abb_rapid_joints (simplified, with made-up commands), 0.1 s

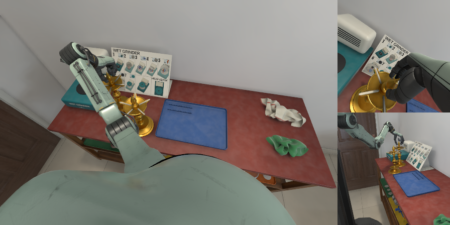R joints -65 48 76 -31 -99 44, 471 612 281, 3 0 -100, 99 16 3, 35, tips 19 29 149, 31 83 150, 8 83 149, -13 49 75. Torso joints 657. Base. Head 28 57. Camera 92 33 844, 48 26 -84, 47 -88 0
MoveAbsJ [-65.0,47.9,76.1,-31.3,-98.5,43.7], v10, fine, tool0;
g_MoveTo 34.9;
Set_thumb [19.0,28.6,148.8];
Set_index [31.3,82.7,150.2];
Set_middle [8.0,82.5,149.5];
Set_ring [-13.3,48.6,74.7];
Set_torso [657.0];
Set_base [0.0,0.0,0.0];
Set_head [28.1,56.8];

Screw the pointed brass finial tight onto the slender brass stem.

MoveAbsJ [-62.0,44.8,82.7,-20.8,-94.0,26.9], v500, fine, tool0;
g_MoveTo 34.8;
Set_thumb [19.2,28.9,148.7];
Set_index [30.5,83.0,150.1];
Set_middle [7.9,81.9,149.4];
Set_ring [-13.3,48.5,78.2];
